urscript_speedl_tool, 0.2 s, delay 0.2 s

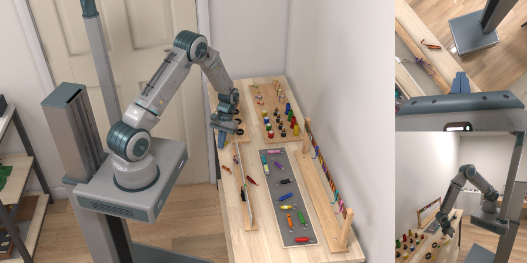R 11 1182 1385, -19 93 -32, -85 0 52, 0. Base. Camera 1218, -5 62 78, 100 7 0

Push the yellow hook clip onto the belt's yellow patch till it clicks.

speedl(in_tool([-0.032, 0.019, -0.055, -0.02, -0.02, 0.06]), a=5)
rq_move(220)
set_base([0.000, 0.000, 0.00])
